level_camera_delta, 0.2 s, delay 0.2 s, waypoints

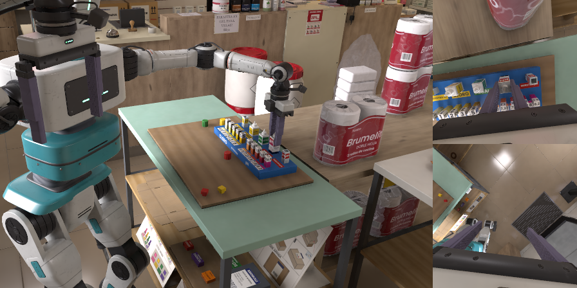R -258 330 720, 0 100 0, -49 0 -87, 128. L 238 699 1415, 0 100 -1, 39 0 -92, 29. Base. Camera 788, 1 45 89, 100 -3 0

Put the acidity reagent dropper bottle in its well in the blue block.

R500500500 L498511499500500500492 B499500500
